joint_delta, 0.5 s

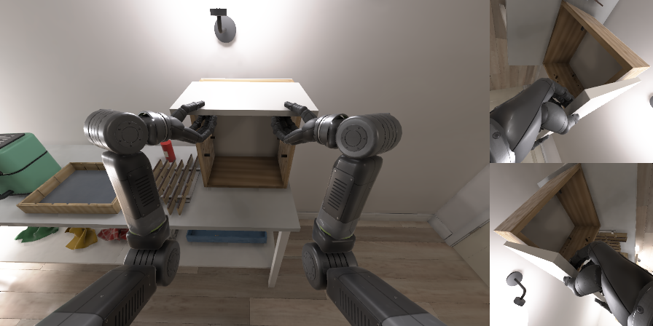R joints 46 -5 -2 124 21 -99 173, 536 -109 458, 83 45 32, 28 15 -95, 11, tips 16 36 123, 21 61 125, 7 62 125, -12 61 122, -28 59 109. L joints 47 -2 -1 122 27 -98 173, 541 112 459, 81 -50 32, -27 16 95, 11, tips 15 -35 123, 21 -61 125, 4 -62 125, -13 -60 122, -28 -57 110. Torso joints 373. Base. Head 0 38. Camera 81 0 640, 78 0 -62, 0 -100 0

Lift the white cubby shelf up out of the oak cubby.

R569540492261540682459489t507548468i499468484m499481490r501490496l500499500 L571514493256519673432489t508453468i498533483m501517492r501510496l500500500 B500500500
